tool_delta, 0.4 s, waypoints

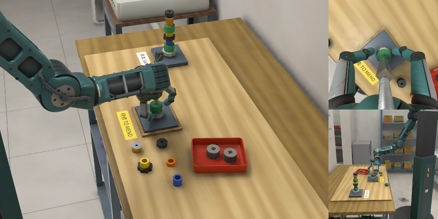R -25 891 1159, 17 90 40, 62 22 -76, 51, tips 0 -32 152, 28 16 152, -31 18 152. Base. Camera 962, 0 62 79, 100 0 0

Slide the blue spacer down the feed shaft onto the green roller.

R549471381500500500496t500500500i499500500m503498500 B500500500
